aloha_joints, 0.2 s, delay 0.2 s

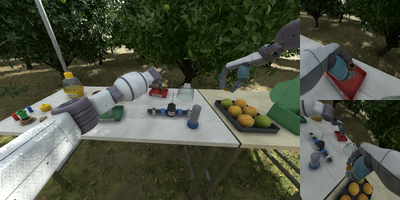R joints 149 74 -94 105 93 -69 12, 736 -406 216, 1 0 -100, 94 35 1, 18, tips 21 39 153, 34 77 155, 9 78 154. L joints 117 9 -74 57 37 -56 103, 1094 -107 70, 37 -55 -75, -83 -56 0, 21, tips 22 -37 153, 34 -80 154, 9 -77 153. Torso joints 268. Base. Head -1 30. Camera 271 -2 421, 86 -2 -51, -3 -100 0
[2.036, 0.156, -1.287, 0.988, 0.651, -0.975, 1.803, 0.18, 0.022, -0.037, 0.153, 0.034, -0.080, 0.154, 0.009, -0.077, 0.153, 2.607, 1.292, -1.648, 1.834, 1.616, -1.197, 0.216, 0.15, 0.021, 0.039, 0.153, 0.034, 0.077, 0.155, 0.009, 0.078, 0.154, 0.268, 0.000, 0.000, 0.000, -0.025, 0.530]

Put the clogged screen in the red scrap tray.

[2.036, 0.157, -1.287, 0.988, 0.651, -0.977, 1.802, 0.22, 0.022, -0.034, 0.153, 0.034, -0.083, 0.155, 0.009, -0.081, 0.153, 2.607, 1.292, -1.648, 1.834, 1.616, -1.198, 0.216, 0.03, 0.024, 0.055, 0.149, 0.032, 0.068, 0.152, 0.009, 0.071, 0.151, 0.268, 0.000, 0.000, 0.000, -0.022, 0.529]
